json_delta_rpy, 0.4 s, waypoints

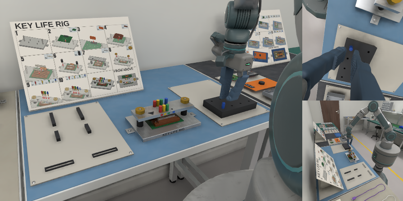R 558 -132 65, 0 0 -100, 93 36 0, 17. Base. Camera -105 198 396, 88 -11 -45, -12 -99 2

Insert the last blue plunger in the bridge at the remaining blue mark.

{"arm": {"position": {"x": -0.4, "y": -0.3, "z": -26.2}}}
